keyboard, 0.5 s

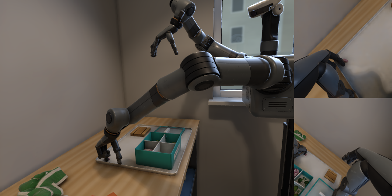R 89 -50 902, 0 100 0, -94 0 35, 96, tips 17 -13 122, 29 106 123, 6 107 125, -18 107 121. L -179 400 708, 14 99 -8, 83 -16 -53, 47, tips 17 -3 123, 27 -89 125, 6 -44 75, -13 -40 67. Base. Camera 427, -1 19 98, 100 6 0

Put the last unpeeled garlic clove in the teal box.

L> r6 w15 index 0 -2 -1
